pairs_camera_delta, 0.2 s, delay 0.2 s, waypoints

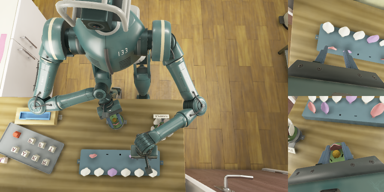R -141 139 1025, 25 78 58, -92 37 -10, 36. L 0 286 939, -1 52 86, -100 -1 0, 50. Base. Camera 1087, 0 -26 -97

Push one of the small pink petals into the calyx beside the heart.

R: position x=+0 y=+1 z=+2 rotation rx=+0.1 ry=+0.1 rz=+0.0 grip=+5 | L: position x=+7 y=+7 z=+30 rotation rx=+0.1 ry=+0.0 rz=+0.0 | base forward=+0 left=+0 turn_left=+0.0
